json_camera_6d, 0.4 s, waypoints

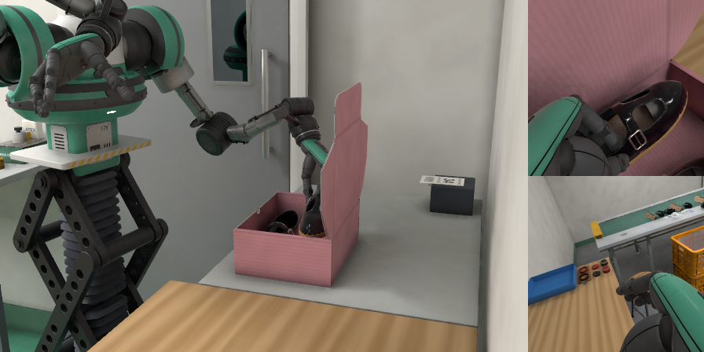R -251 -115 846, 47 76 -44, -78 13 -61, 96, tips 15 -12 123, 21 106 124, 4 106 125, -13 107 122, -28 104 102. L 109 54 1318, -24 97 5, -83 -23 51, 0, tips 15 -40 124, 19 -52 126, 4 -50 124, -13 -47 122, -27 -48 109. Base. Camera 531, -1 -96 -27
{"right": {"position": [-0.251, -0.115, 0.846], "rotation": [0.405, -0.632, -0.660, -0.785, 0.130, -0.606], "gripper": 0.096, "thumb": [0.015, -0.012, 0.123], "index": [0.021, 0.106, 0.124], "middle": [0.004, 0.106, 0.125], "ring": [-0.013, 0.107, 0.122], "little": [-0.028, 0.104, 0.102]}, "left": {"position": [0.109, 0.054, 1.318], "rotation": [-0.504, -0.079, -0.860, -0.829, -0.235, 0.507], "gripper": 0.000, "thumb": [0.015, -0.040, 0.124], "index": [0.019, -0.052, 0.126], "middle": [0.004, -0.050, 0.124], "ring": [-0.013, -0.047, 0.122], "little": [-0.027, -0.048, 0.109]}, "base": [0.000, 0.000, 0.000]}

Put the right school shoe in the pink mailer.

{"right": {"position": [-0.252, -0.116, 0.846], "rotation": [0.405, -0.633, -0.660, -0.785, 0.130, -0.606], "gripper": 0.096, "thumb": [0.015, -0.012, 0.123], "index": [0.021, 0.106, 0.124], "middle": [0.004, 0.106, 0.125], "ring": [-0.013, 0.107, 0.122], "little": [-0.028, 0.104, 0.102]}, "left": {"position": [0.112, 0.113, 1.333], "rotation": [-0.503, -0.079, -0.861, -0.831, -0.228, 0.507], "gripper": 0.000, "thumb": [0.012, -0.064, 0.113], "index": [0.019, -0.033, 0.117], "middle": [0.004, -0.046, 0.122], "ring": [-0.012, -0.045, 0.121], "little": [-0.027, -0.048, 0.109]}, "base": [0.000, 0.000, 0.000]}
